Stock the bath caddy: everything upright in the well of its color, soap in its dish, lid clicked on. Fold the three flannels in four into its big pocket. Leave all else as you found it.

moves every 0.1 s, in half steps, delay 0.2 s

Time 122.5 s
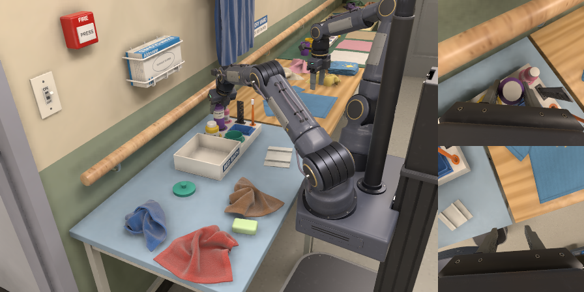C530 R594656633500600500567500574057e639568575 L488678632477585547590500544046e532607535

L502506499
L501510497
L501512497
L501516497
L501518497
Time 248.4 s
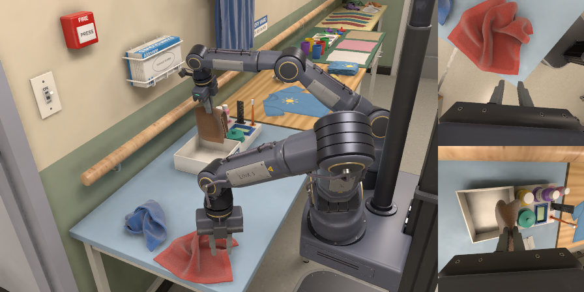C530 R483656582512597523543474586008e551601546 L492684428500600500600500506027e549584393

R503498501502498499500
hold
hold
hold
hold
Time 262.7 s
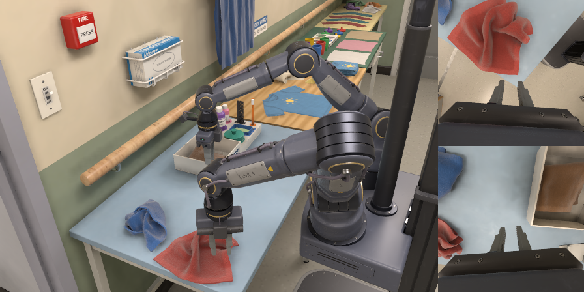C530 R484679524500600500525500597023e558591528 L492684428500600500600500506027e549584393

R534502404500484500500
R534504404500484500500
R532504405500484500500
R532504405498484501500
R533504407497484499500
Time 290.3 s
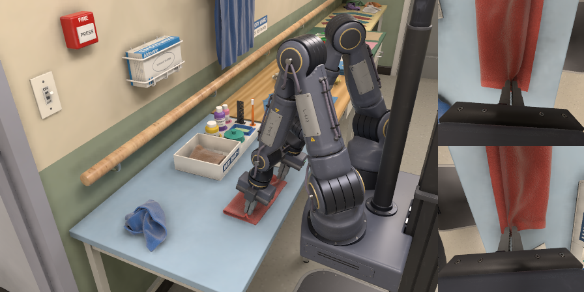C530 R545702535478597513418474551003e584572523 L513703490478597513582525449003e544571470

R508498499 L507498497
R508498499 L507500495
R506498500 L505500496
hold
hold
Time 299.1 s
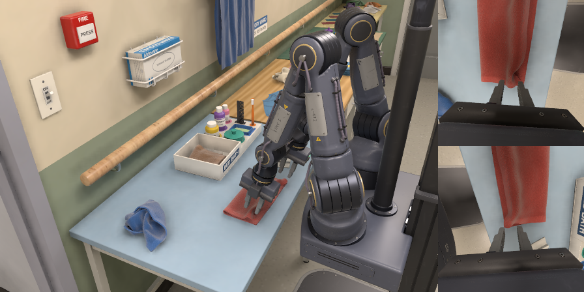C530 R549696535479597513419476553026e594568529 L516697488479597513585525453028e552567464

R516460534494516496500 L494476502503466490503
R520460539494518496500 L493478503503464490500
R525462546493520494503 L494480500503464490500
R532462556493524494500 L494480502503462490500e519500510
R540464566494526496500 L493482503501462491500
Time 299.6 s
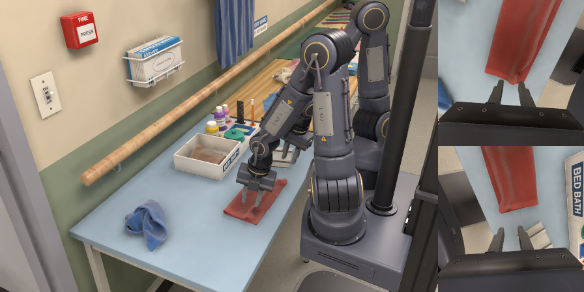C530 R554686544485598510426482565029e609565544 L514691488484598509597517481031e557566462

R547466574495528498500 L493484503501462491500
R551468578496530495500 L493490503501462493500
R550468581496532495500 L494494502501462493500
R550470579496530495500 L494498502500462494500
R551470583496532495500 L495498504500462496500
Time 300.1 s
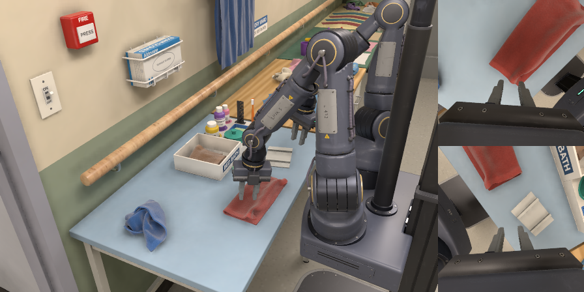C530 R565677563490599507445489583029e629568554 L512688489489599506598510515031e560567466

R552468580496532495500 L493498505500462496500
R550468581497530497500 L493496503500462496500
R550468581497530497500 L493498503500462494500e510512535
R550468581496532495500 L495498504500462494500e510512535
R550468581496532495500 L495498504500462496500
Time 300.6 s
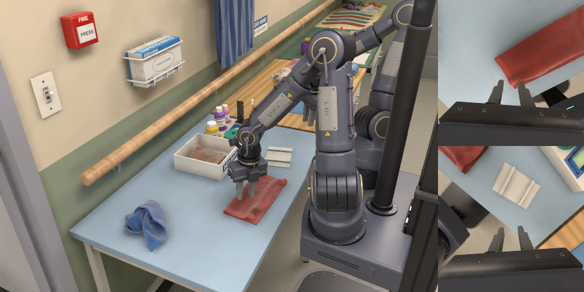C530 R578670584495600504470494595029e644571556 L510688491493600502588505548031e562569474

R550468579496530495500e502500499 L494498502500464496500
R548470575496528495500 L493498503500464496500
R542472567497526497500 L493498503500462496500
R535478553498522496500 L495498504500464496500
R523484536499516498500 L496498502500470496500
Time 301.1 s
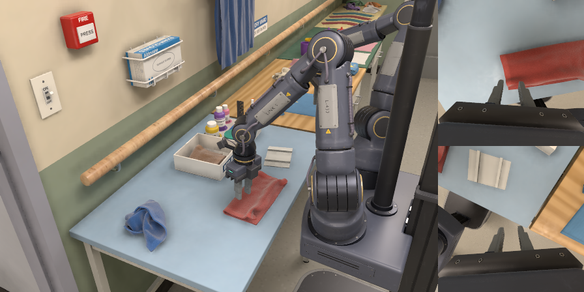C530 R591662605499600500496500600029e643571555 L509687492497600500567502574031e563572481

R513490521499508498500 L496498502500478496500
R507494508 L497498499501486497500
hold
L501498497500498500500
hold
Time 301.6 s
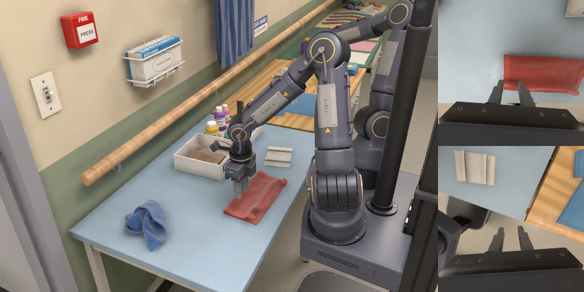C530 R594660610500600499503501600029e640570555 L508687493500600500553500585031e563573484

hold
hold
L501500497
hold
R500498496 L500500496
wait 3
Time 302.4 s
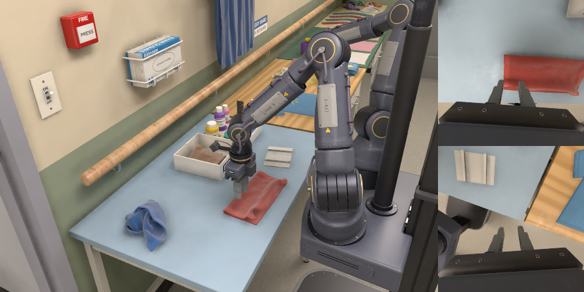C530 R594660610500600500503500600029e640570555 L508687493500600500553500585031e563573484

L501506497
L502512499500498500500
L500524500
L498532501e477514522
L497542499e469516525
L500546500502498499500e465518525
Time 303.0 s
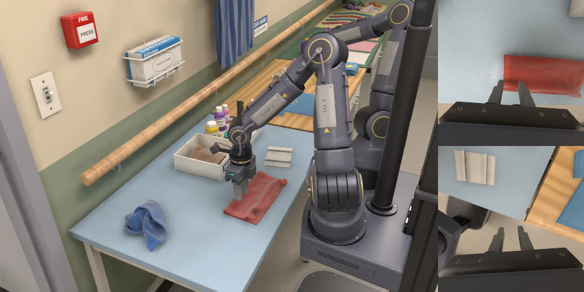C530 R594660610500600500503500600029e640570555 L508691493500600500552500585031e560575487

L500546500e465518521
L500540500
L499532498
L499524498
L501520497
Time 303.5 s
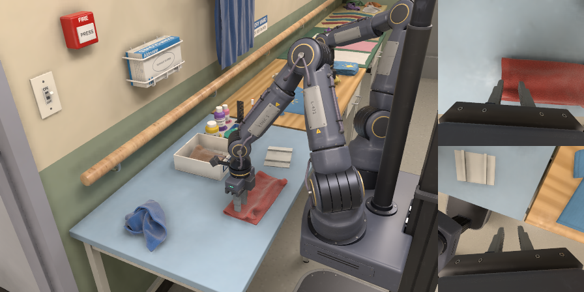C530 R594660610500600499503500600029e640570555 L507702494500600500551500586031e551580492

L501516497
L502512499
L499510498
L499508498
L499506498
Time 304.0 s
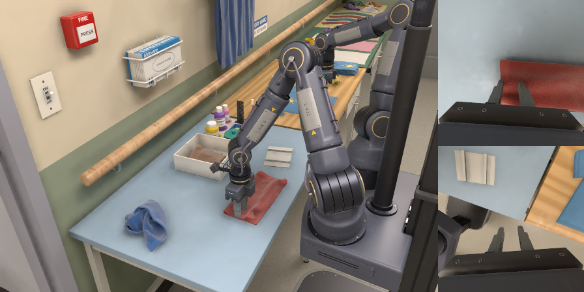C530 R594660610500600500503500600029e640570555 L507707494500600500551500586031e548581493

L499506498
hold
hold
L499506498500498500497
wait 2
L501506497500500500496
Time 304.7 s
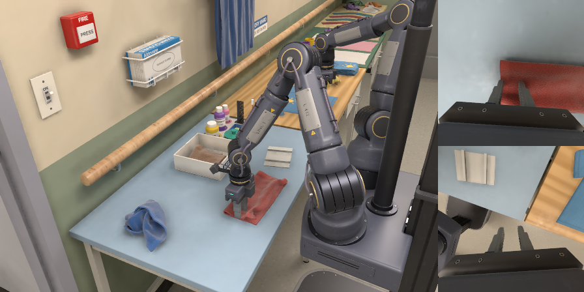C530 R594660610500600500503500600029e640570555 L507707494500600500551499586031e547582493

hold
hold
L501506497500500500497
L501506497500500500496
hold
L501506497498500501497
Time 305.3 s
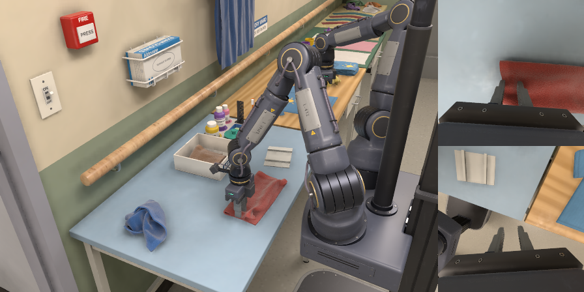C530 R594660610500600499503500600029e640570555 L507707494500600501551499586024e547582493

hold
hold
L501506497500500500497
hold
hold
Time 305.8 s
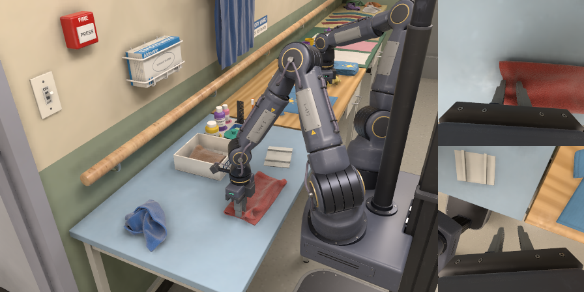C530 R594660610500600499503500600029e640570555 L507707494500600500551500586019e548582494

hold
L501506497500500500497
hold
hold
hold
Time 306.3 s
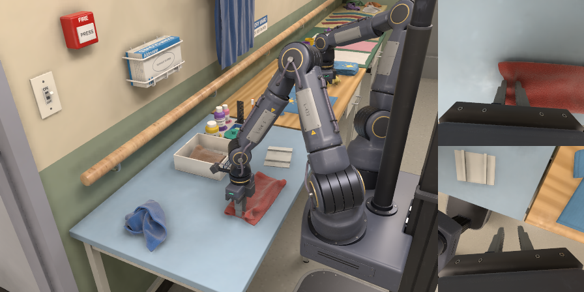C530 R594660610500600499503500600029e640570555 L507707494500600500551500586017e548582494

L501506497500500500496
hold
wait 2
L500506496500500500496
hold
hold
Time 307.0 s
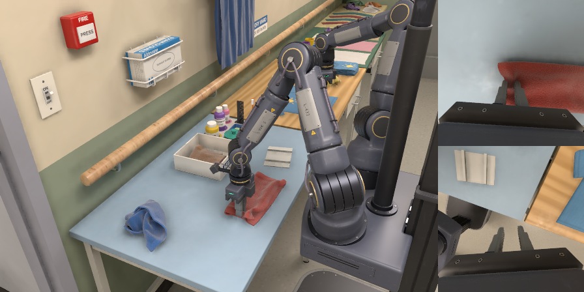C530 R594660610500600499503500600029e640570555 L507707494500600500551500586012e548582493

hold
L501506497500500500497
hold
hold
hold
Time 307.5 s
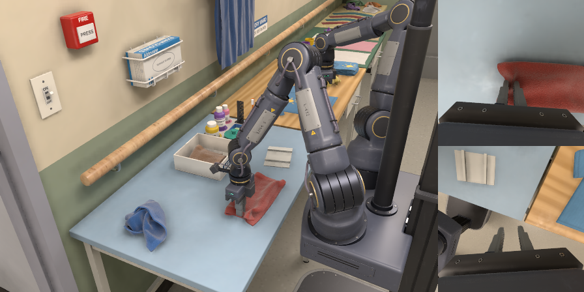C530 R594660610500600500503500600029e640570555 L507707494500600501551499586010e547581493

L501506497498500501497
hold
hold
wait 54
Le487500495
Le475494482
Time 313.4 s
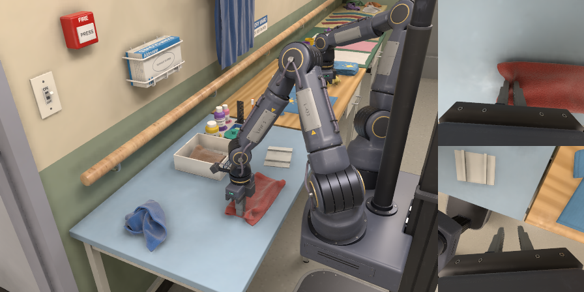C530 R594660610500600499503500600029e640570555 L507707494500600500551500586009e548582494

Le470490473
Le466492471
hold
L501502497e482496483
L501498497500500500500e492496486
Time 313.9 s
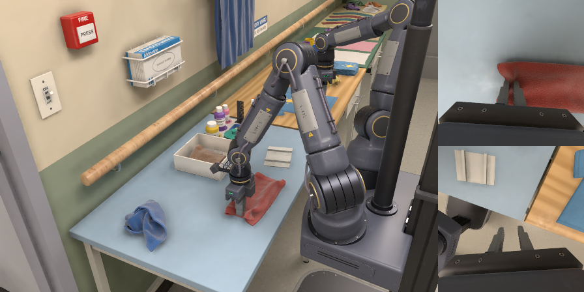C530 R594660610500600500503500600029e640570555 L507707494500600500551500586009e543579488

L502492499
L502484499
L503476501500498500500
L504474505
L506470508
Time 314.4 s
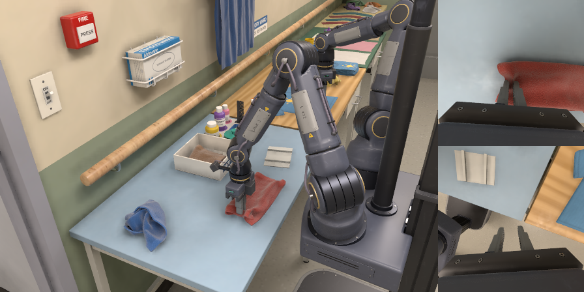C530 R594660610500600500503500600029e640570555 L507704494500600500550500587009e544577485

L507468512498500501500
L510466513497500503500
L512466519495500504500
L515466520494500502500
L516468524493500503500
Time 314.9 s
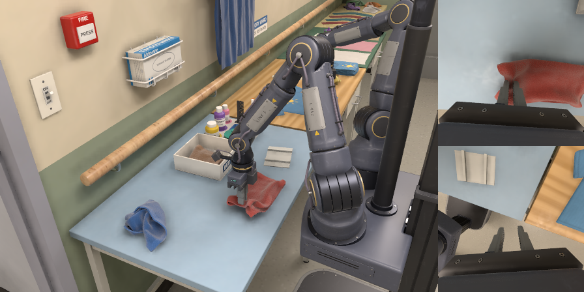C530 R594660610500600500503500600029e640570555 L510696498499600498550502587009e554574484

L517472525492500506500
L518474529488500507500
L518476529486500508500
L520478533484500509500
L522482532482500509500e563528537
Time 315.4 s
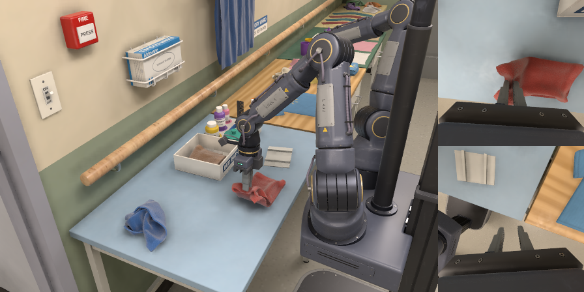C530 R594660610500600500503500600029e640570555 L514688505494599489549513586008e568575488

L522486532481500512500e562536540
L523492534481500512500e558540541
L523496534479500513500
L523500534477500512500
L520504533477500512500
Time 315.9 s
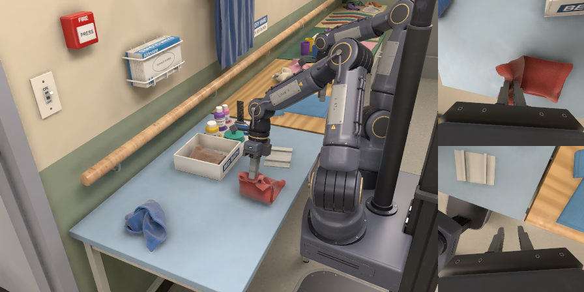C530 R594660610500600500503500600029e640570555 L519685515484595472547532582008e584585498

L520508533479500513500
L520512533477500514500
L519516531477500512500
L518522529477500512500
L517524525479500513500
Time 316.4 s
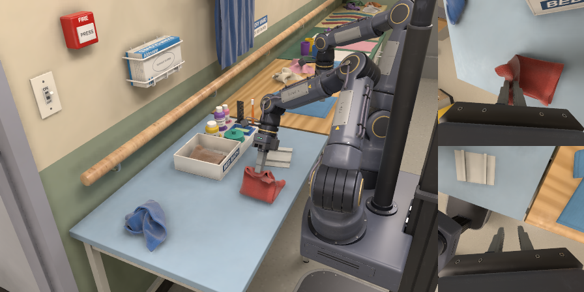C530 R594660610500600500503500600029e640570555 L525688524474584453542554573008e592599508

L517524525479500513500
L516524524481500512500
L513524521480500510500
L511526517480500510500
L510524513482500509500e505564524
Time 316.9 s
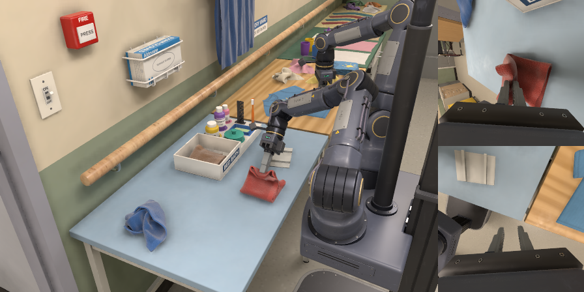C530 R594660610500600500503500600029e640570555 L529694531465571439535571562008e596615517

L509520511484500509500e505556517
L506516508488500507500
L504512505493500505500
L503506501495500504500
hold
